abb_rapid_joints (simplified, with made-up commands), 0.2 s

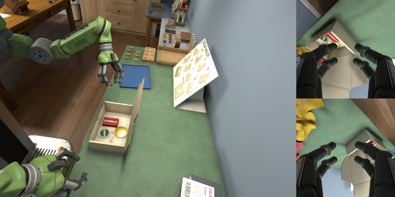R joints 24 -6 77 45 87 -138 -86, 558 -259 978, 28 46 -84, -64 74 19, 39, tips 19 -27 147, 18 28 147, -18 28 147, -18 -28 147. L joints 13 -6 68 59 83 -136 -75, 570 176 978, 28 -46 -84, 63 75 -20, 36, tips 18 26 146, 18 -26 147, -18 -26 147, -18 26 147. Torso joints 690. Base. Camera 734 -432 1495, 3 71 -70, 99 8 12
T_ROB_R: MoveAbsJ [23.7,-6.2,77.1,45.4,86.9,-138.0,-85.6], v10, fine, tool0;
T_ROB_R: g_MoveTo 39.1;
T_ROB_R: Set_thumb [18.6,-27.4,146.9];
T_ROB_R: Set_index [18.4,27.7,146.9];
T_ROB_R: Set_middle [-18.4,27.9,147.0];
T_ROB_R: Set_ring [-18.4,-27.9,146.8];
T_ROB_L: MoveAbsJ [12.7,-6.1,68.3,59.2,83.1,-135.8,-75.3], v10, fine, tool0;
T_ROB_L: g_MoveTo 35.8;
T_ROB_L: Set_thumb [18.3,26.0,146.5];
T_ROB_L: Set_index [18.4,-25.8,146.7];
T_ROB_L: Set_middle [-18.4,-25.9,146.8];
T_ROB_L: Set_ring [-18.4,25.7,146.8];
Set_torso [690.1];
Set_base [0.0,0.0,0.0];

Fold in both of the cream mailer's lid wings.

T_ROB_R: MoveAbsJ [24.0,3.2,67.6,43.1,93.4,-133.9,-101.2], v200, fine, tool0;
T_ROB_R: g_MoveTo 38.4;
T_ROB_R: Set_thumb [18.6,-27.3,146.9];
T_ROB_R: Set_index [18.4,26.9,146.9];
T_ROB_R: Set_middle [-18.4,27.2,147.0];
T_ROB_R: Set_ring [-18.4,-27.1,146.8];
T_ROB_L: MoveAbsJ [18.5,3.6,59.7,54.8,92.0,-133.3,-94.6], v200, fine, tool0;
T_ROB_L: g_MoveTo 37.6;
T_ROB_L: Set_thumb [18.3,26.7,146.0];
T_ROB_L: Set_index [18.4,-26.8,146.7];
T_ROB_L: Set_middle [-18.4,-26.2,146.8];
T_ROB_L: Set_ring [-18.4,26.0,146.8];
Set_base [0.2,0.0,0.0];
